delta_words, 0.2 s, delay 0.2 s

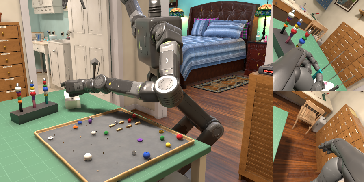R -381 -56 1679, 0 100 0, -97 0 -26, 96, tips 15 -12 123, 21 106 124, 4 106 125, -13 107 122, -28 104 102. L -324 314 1212, -44 24 87, 89 0 45, 0, tips 18 -35 107, 19 -55 108, 7 -45 64, -10 -43 56, -22 -42 51. Base. Camera 423, 0 28 96, 100 1 0

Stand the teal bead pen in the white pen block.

R right 0 L right 5 down 4 near 7 tipaway 2 tipleft 4 close 1t500495498i501505497m500500499r500500500l501501501 B500500500
